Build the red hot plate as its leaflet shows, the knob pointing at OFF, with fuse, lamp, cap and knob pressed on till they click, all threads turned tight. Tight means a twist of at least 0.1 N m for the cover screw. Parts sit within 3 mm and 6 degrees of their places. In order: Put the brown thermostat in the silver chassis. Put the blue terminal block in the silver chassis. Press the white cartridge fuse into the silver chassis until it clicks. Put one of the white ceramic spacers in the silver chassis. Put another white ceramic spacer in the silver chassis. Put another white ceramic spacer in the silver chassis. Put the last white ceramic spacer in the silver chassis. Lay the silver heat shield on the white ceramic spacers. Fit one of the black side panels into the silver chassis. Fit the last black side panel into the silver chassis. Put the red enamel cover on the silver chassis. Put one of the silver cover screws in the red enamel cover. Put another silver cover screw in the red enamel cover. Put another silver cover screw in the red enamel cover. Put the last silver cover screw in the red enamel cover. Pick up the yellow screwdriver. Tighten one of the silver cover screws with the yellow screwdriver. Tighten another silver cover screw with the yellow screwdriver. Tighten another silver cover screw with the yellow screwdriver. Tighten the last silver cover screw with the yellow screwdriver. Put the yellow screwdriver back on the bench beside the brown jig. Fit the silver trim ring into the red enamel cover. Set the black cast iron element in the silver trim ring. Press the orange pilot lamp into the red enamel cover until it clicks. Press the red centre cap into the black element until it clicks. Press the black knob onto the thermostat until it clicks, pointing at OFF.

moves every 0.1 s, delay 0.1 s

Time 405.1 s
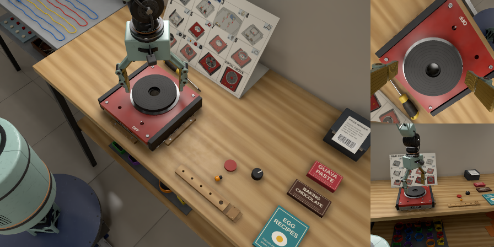C557 R477709426500600501400500498160e411529402

R531492460500520500460
R538499450500525501460
R538499447499526500460
R538500447498526499460
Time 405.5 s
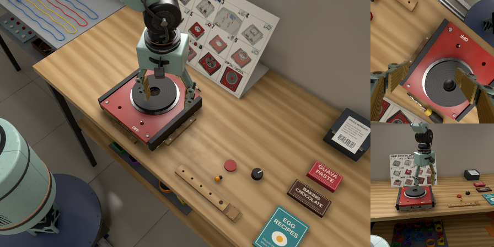C557 R490703407499600502404499529109e413529392

R538501446498526499460
R539501447498526499460
R539501447497527499460
R539501446497527499465
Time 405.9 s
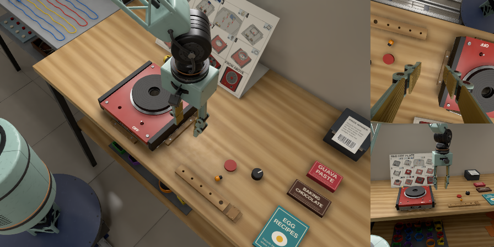C557 R504703387499600502420498560058e423533381

R538502447498526499500
R536508451498524499500
R532517457497521499500
R522529471497514498500
